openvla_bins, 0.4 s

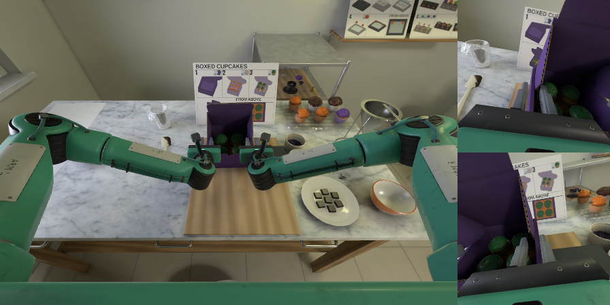R 90 -45 712, -4 -53 85, 100 -4 2, 24. L -86 -47 714, -2 -54 84, 100 0 2, 24. Base. Head 0 48. Camera 633, 0 -67 -74

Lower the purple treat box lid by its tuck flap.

128 133 119 128 128 128 56 128 132 123 128 128 128 56 128 128 128 128 128
